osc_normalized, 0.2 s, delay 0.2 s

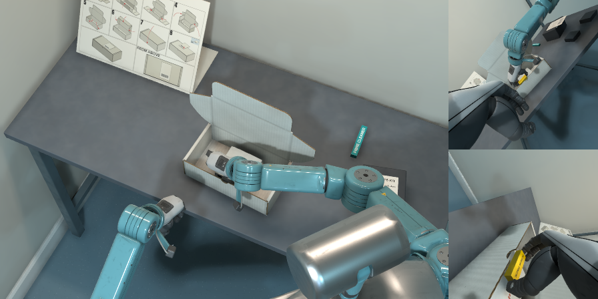R 638 62 867, 35 -36 -87, 76 65 3, 54, tips 15 10 124, 21 81 126, 4 78 125. L 473 268 970, 7 6 -100, -64 77 0, 26, tips 15 -26 124, 21 -67 125, 4 -67 125. Base. Camera -235 359 2454, 50 -17 -85, -34 -94 -1

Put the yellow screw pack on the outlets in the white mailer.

[0.000, 0.001, -0.003, 0.000, 0.000, 0.000, -0.19, -0.001, -0.017, 0.000, -0.001, 0.013, 0.000, 0.000, 0.007, 0.000, 0.000, 0.000, 0.000, 0.000, 0.000, 0.000, 0.46, 0.000, 0.000, 0.000, 0.000, 0.000, 0.000, 0.000, 0.000, 0.000, 0.000, 0.000, 0.000]
